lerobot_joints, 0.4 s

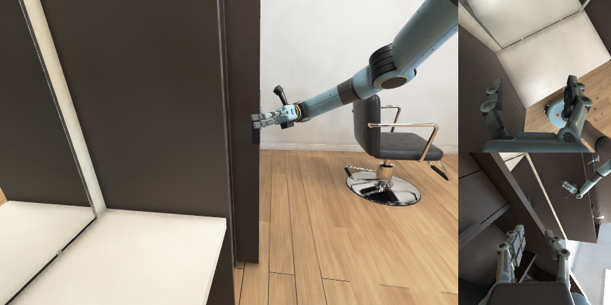R joints -1 50 43 -23 92 -91, 383 -525 1029, 65 76 9, -70 54 47, 40. L joints 41 7 85 25 -99 156, 639 224 1119, 43 -30 -85, -51 -86 4, 104. Torso joints 593. Camera 343 207 1244, 18 -89 -41, -98 -17 -5
{"right_j1.pos": -1.4, "right_j2.pos": 50.1, "right_j3.pos": 42.9, "right_j4.pos": -23.5, "right_j5.pos": 92.2, "right_j6.pos": -91.2, "right_grip.pos": 38, "left_j1.pos": 40.7, "left_j2.pos": 7.3, "left_j3.pos": 84.8, "left_j4.pos": 24.7, "left_j5.pos": -98.5, "left_j6.pos": 156.0, "left_grip.pos": 100, "t1.pos": 593.5}

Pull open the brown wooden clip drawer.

{"right_j1.pos": -1.8, "right_j2.pos": 47.1, "right_j3.pos": 39.4, "right_j4.pos": -15.8, "right_j5.pos": 85.2, "right_j6.pos": -82.6, "right_grip.pos": 38, "left_j1.pos": 40.7, "left_j2.pos": 7.3, "left_j3.pos": 84.8, "left_j4.pos": 24.7, "left_j5.pos": -98.5, "left_j6.pos": 156.0, "left_grip.pos": 100, "t1.pos": 593.5}
